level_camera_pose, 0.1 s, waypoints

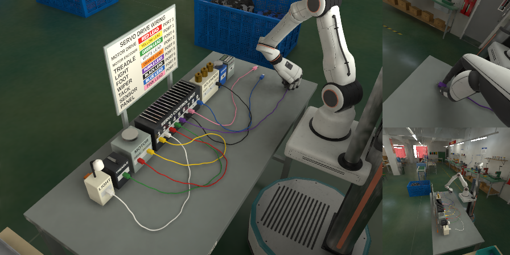R 508 1074 1497, 12 96 24, 87 1 -49, 0, tips 22 50 176, 23 81 178, 9 62 99, -14 57 88, -30 57 79. Base. Camera 1095, -1 67 74, 100 1 0
R627769624512596524587501451000t500500500i500500500m500500500r500500500l500500500 B500500500

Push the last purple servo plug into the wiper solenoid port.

R625754624512596523587501451000t501512497i501489497m500500493r500502492l500502494 B500499500
